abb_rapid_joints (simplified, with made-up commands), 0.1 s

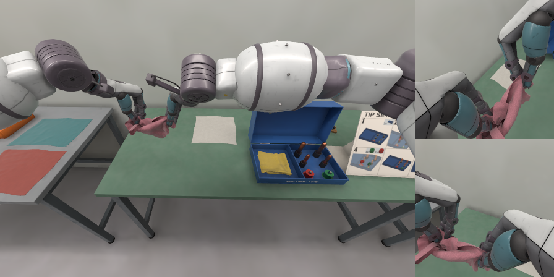R joints 116 30 -92 118 -126 66 -80, 654 135 299, -3 39 -92, 100 7 0, 0, tips 22 52 155, 33 66 156, 7 61 154. L joints 106 69 -77 121 70 -65 35, 668 259 298, 1 0 -100, -94 35 -1, 0, tips 22 -49 154, 31 -67 156, 6 -62 155. Torso joints 479. Base. Head 0 44. Camera 198 0 646, 72 0 -69, 0 -100 0
T_ROB_R: MoveAbsJ [116.2,29.8,-92.2,117.6,-126.0,66.4,-79.6], v10, fine, tool0;
T_ROB_R: g_MoveTo 0.0;
T_ROB_R: Set_thumb [22.4,52.1,154.5];
T_ROB_R: Set_index [32.5,65.5,155.9];
T_ROB_R: Set_middle [6.5,61.3,153.9];
T_ROB_L: MoveAbsJ [106.1,68.7,-77.3,121.1,70.0,-64.8,35.2], v10, fine, tool0;
T_ROB_L: g_MoveTo 0.0;
T_ROB_L: Set_thumb [21.8,-48.8,154.1];
T_ROB_L: Set_index [30.5,-67.0,155.5];
T_ROB_L: Set_middle [5.5,-62.0,155.4];
Set_torso [479.3];
Set_base [0.0,0.0,0.0];
Set_head [0.0,44.0];

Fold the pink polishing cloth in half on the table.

T_ROB_R: MoveAbsJ [118.6,29.1,-91.5,117.1,-122.7,68.0,-81.0], v150, fine, tool0;
T_ROB_R: g_MoveTo 0.1;
T_ROB_R: Set_thumb [24.3,79.8,143.7];
T_ROB_R: Set_index [28.8,45.7,147.9];
T_ROB_R: Set_middle [6.9,54.6,150.4];
T_ROB_L: MoveAbsJ [106.8,68.7,-76.8,121.0,70.9,-65.5,34.9], v50, fine, tool0;
T_ROB_L: g_MoveTo 0.6;
T_ROB_L: Set_thumb [24.7,-76.4,143.5];
T_ROB_L: Set_index [29.0,-48.5,147.6];
T_ROB_L: Set_middle [6.6,-52.2,150.4];
Set_torso [478.4];
Set_base [-0.2,0.0,0.0];
